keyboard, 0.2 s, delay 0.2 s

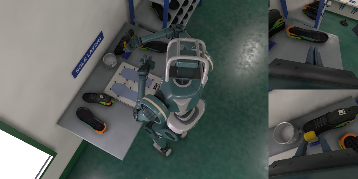R -159 1601 1117, -45 82 35, 60 -1 80, 40. L 27 1621 1028, 29 46 84, 95 1 -33, 2. Base. Camera 1715, -5 90 43, 100 6 0

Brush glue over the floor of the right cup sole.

R> a1 f3 w1 x40 L> z4
